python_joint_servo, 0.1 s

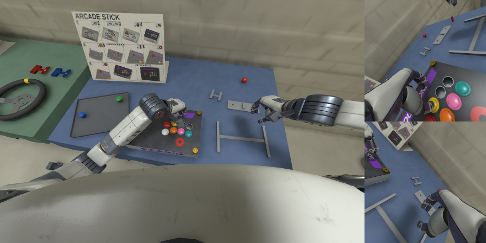R joints 6 102 -36 138 37 -38 65, 384 -338 162, 0 0 -100, 99 15 0, 32, tips 15 23 124, 24 70 125, 6 71 125, -10 40 66, -21 39 59. L joints 22 20 -48 118 23 -79 16, 438 -1 86, 0 0 -100, -75 66 0, 39, tips 16 -19 124, 24 -73 126, 7 -73 125, -10 -41 61, -22 -40 54. Torso joints 695. Base. Head -3 62. Camera 115 -4 648, 47 -2 -88, -5 -100 0
right.servo_j([0.102, 1.774, -0.626, 2.408, 0.642, -0.657, 1.128])
right.gripper.move(0.032)
right.move_thumb(0.015, 0.023, 0.124)
right.move_index(0.024, 0.070, 0.125)
right.move_middle(0.006, 0.071, 0.125)
right.move_ring(-0.010, 0.040, 0.066)
right.move_little(-0.021, 0.039, 0.059)
left.servo_j([0.392, 0.353, -0.833, 2.054, 0.400, -1.385, 0.277])
left.gripper.move(0.039)
left.move_thumb(0.016, -0.019, 0.124)
left.move_index(0.024, -0.073, 0.126)
left.move_middle(0.007, -0.073, 0.125)
left.move_ring(-0.010, -0.041, 0.061)
left.move_little(-0.022, -0.040, 0.054)
torso.move(0.695)
base.move(0.000, 0.000, 0.000)
head.move(-0.050, 1.080)

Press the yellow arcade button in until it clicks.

right.servo_j([0.099, 1.769, -0.621, 2.404, 0.649, -0.658, 1.121])
right.move_middle(0.006, 0.070, 0.125)
left.servo_j([0.381, 0.352, -0.840, 2.025, 0.387, -1.348, 0.270])
left.move_thumb(0.015, -0.020, 0.124)
left.move_ring(-0.010, -0.041, 0.062)
left.move_little(-0.021, -0.040, 0.058)
